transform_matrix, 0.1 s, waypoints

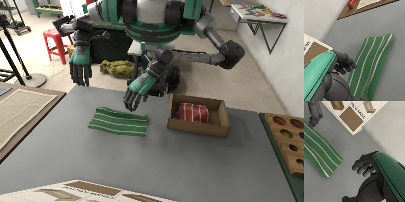R 453 -207 940, 10 1 -99, 97 24 10, 61, tips 15 9 124, 21 84 125, 4 84 125, -12 85 121, -28 87 109. L 501 24 891, 4 -3 -100, -73 68 -5, 67, tips 15 -6 124, 21 -87 125, 4 -88 125, -13 -88 122, -27 -86 110. Base. Camera 1024 159 1357, -76 -10 -65, -17 98 5
right matrix: -0.242 0.965 0.100 0.453 0.970 0.242 0.015 -0.207 -0.010 0.100 -0.995 0.940; gripper: 0.061; thumb: 0.015 0.009 0.124; index: 0.021 0.084 0.125; middle: 0.004 0.084 0.125; ring: -0.012 0.085 0.121; little: -0.028 0.087 0.109
left matrix: -0.680 -0.733 0.040 0.501 -0.734 0.679 -0.034 0.024 -0.002 -0.052 -0.999 0.891; gripper: 0.067; thumb: 0.015 -0.006 0.124; index: 0.021 -0.087 0.125; middle: 0.004 -0.088 0.125; ring: -0.013 -0.088 0.122; little: -0.027 -0.086 0.110
base: 0.000 0.000 0.000

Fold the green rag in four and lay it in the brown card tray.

right matrix: -0.233 0.967 0.105 0.452 0.972 0.233 0.016 -0.217 -0.009 0.106 -0.994 0.948; gripper: 0.060; little: -0.028 0.086 0.109
left matrix: -0.734 -0.678 0.036 0.506 -0.679 0.734 -0.033 0.018 -0.004 -0.049 -0.999 0.888; gripper: 0.065; little: -0.028 -0.090 0.109
